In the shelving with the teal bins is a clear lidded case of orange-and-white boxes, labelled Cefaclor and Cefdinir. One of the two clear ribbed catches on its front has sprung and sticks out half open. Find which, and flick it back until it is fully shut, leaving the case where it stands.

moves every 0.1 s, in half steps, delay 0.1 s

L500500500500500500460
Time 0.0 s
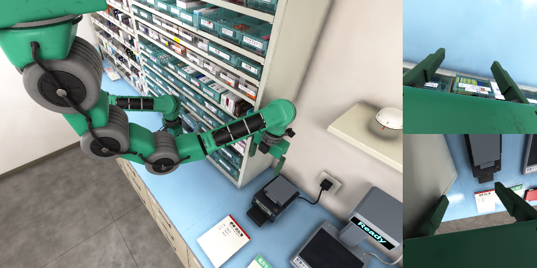C544 R554664379500600500563500422104e465619354 L459701439500600500437500578104e366625436

R495502493 L500488500502508497460
R491506481 L499472497507520492460
R481514461 L501448494514536487500
R474520445 L504426489519550483500
R466524431 L512406488526564483460
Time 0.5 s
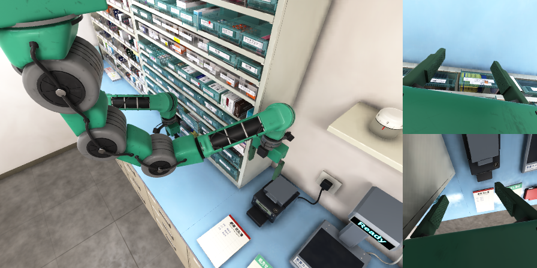C544 R552666374500600500563500422104e463621352 L460694439507600505451499587099e362624436

R463526425 L516398484533572482463
R462526418 L524392482540576484500
R461526417 L527392478543576486500
R461528417 L532392477548574489500
R459530416 L537394473551572493500
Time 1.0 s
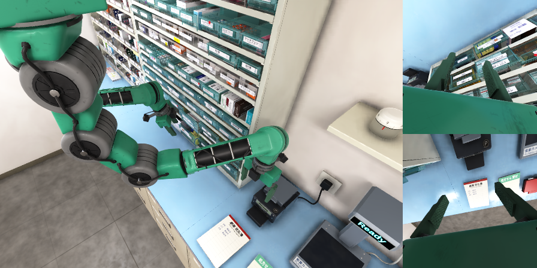C544 R543672355500600500563500422104e451625346 L465668434530592524510472595058e354623436

R461528417 L539396472556568496500
R461526419 L542398471559566498500
R464526423 L546400469562562501500
R467524430 L550402466565560503500
R473518443 L553402464569556505500
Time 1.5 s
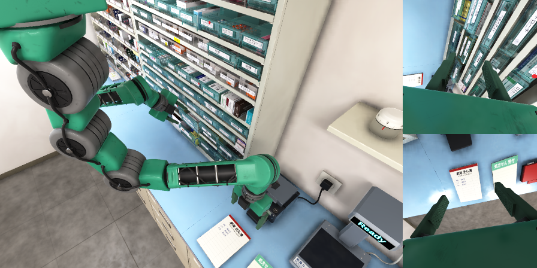C544 R533679334500600500563500422104e440627343 L475643427552574543554433551058e358623435

R477514456 L554404462572552507500
R486510473 L555406461573548510500
R495504488 L559408458576544512500
R499502497 L560410456578540513500
L564410454581536515500
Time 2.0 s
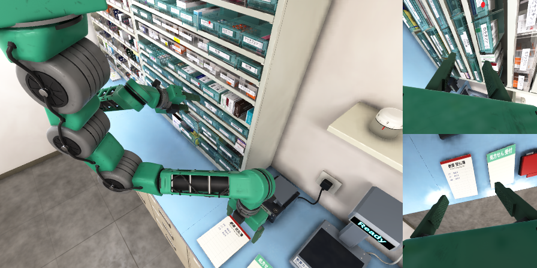C544 R529681327500600500563500422104e436628343 L489619417568548556567429479058e368621429

L562414453581530515500
L564414450585524517500
L562422450580518517500
L557430454572514516500
L546446462559510514500
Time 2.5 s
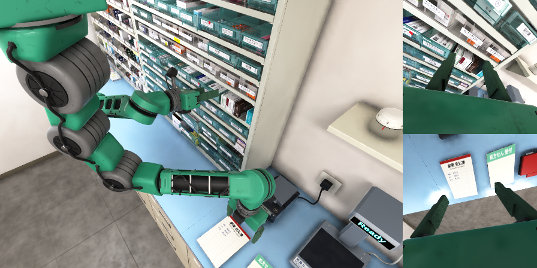C544 R529681326500600500563500422104e436628343 L505598405576517563565474428058e381616418

L536460470547506511500
L523476481529502505500
L510488492513502501500
hold
L500502500
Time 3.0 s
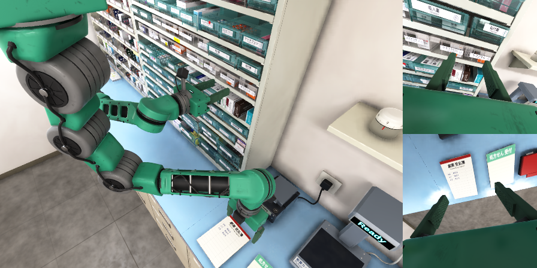C544 R529681326500600500563500422104e436628343 L511591400578503563563500422058e387612413

hold
L501500505498498499500
L500494523492496493500
L502490540485494486500
L502486557479492481500
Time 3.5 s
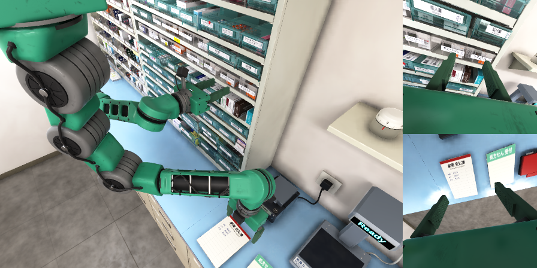C544 R529681326500600500563500422104e436628343 L511590403577503564564495423058e387613414

L503486562474492478500
L506486561472490477500
L508488558473490475500
L513496549476490477500
L515500541481492482500
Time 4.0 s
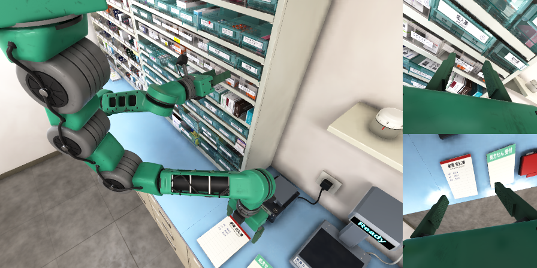C544 R529681326500600500563500422104e436628343 L513587418572503570566464434058e388613418

L514506527487496490500
L510508515
L508512507
L507512504
L507512504
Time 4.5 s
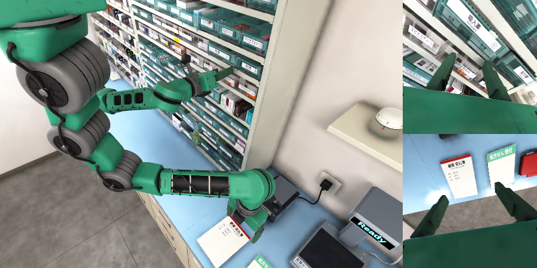C544 R529681326500600500563500422104e436628343 L515589422571504571565458437058e390613419

L505512503
L503514502
L502518501
L500524500
L502530501
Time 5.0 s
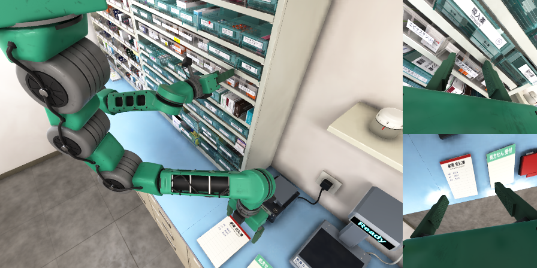C544 R529681326500600500563500422104e436628343 L516591423571502571564456437058e390614419

L503530502501506505500
L505530503500512507500
L505530503502516508500
L505530503502516508500
L503530502501512510500
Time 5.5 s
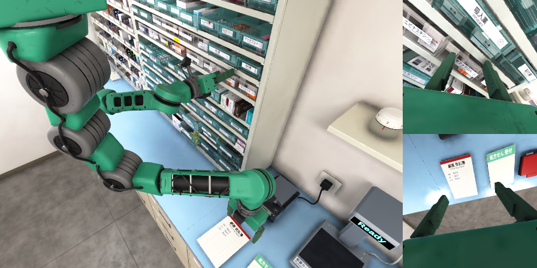C544 R529681326500600500563500422104e436628343 L517591423576500565558455432059e387615421

hold
hold
L500528500501500510500
L498514499501494510500
L495500497501490510504
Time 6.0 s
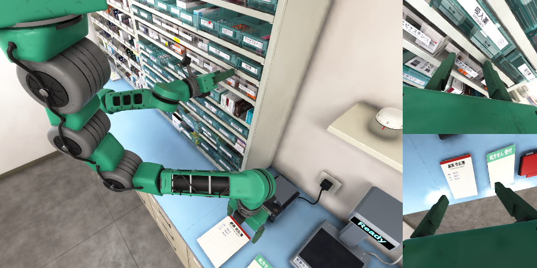C544 R529681326500600500563500422104e436628343 L517591423577501564557455431060e385616422

L487496490502490508500
L476498481501494505515
L461504468
L446512457500500500540
L434522447500500500538
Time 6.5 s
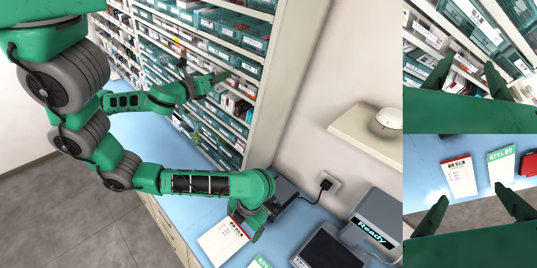C544 R529681326500600500563500422104e436628343 L511591419574503568562458434070e386615420

L429528443
L435530448
L446528457
L467518476
hold
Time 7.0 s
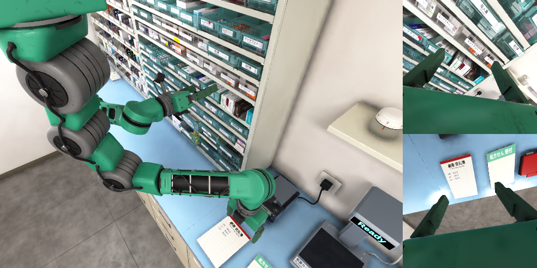C544 R529681326500600500563500422104e436628343 L495598406574503568562458434104e377619420

hold
hold
hold
hold
hold
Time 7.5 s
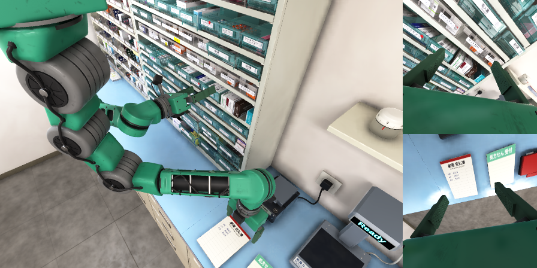C544 R529681326500600500563500422104e436628343 L495598406573503568563458434104e377619420

hold
hold
hold
hold
hold
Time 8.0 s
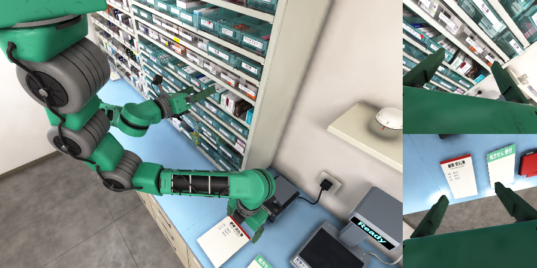C544 R529681326500600500563500422104e436628343 L495598406573503568563458434104e377619420

done
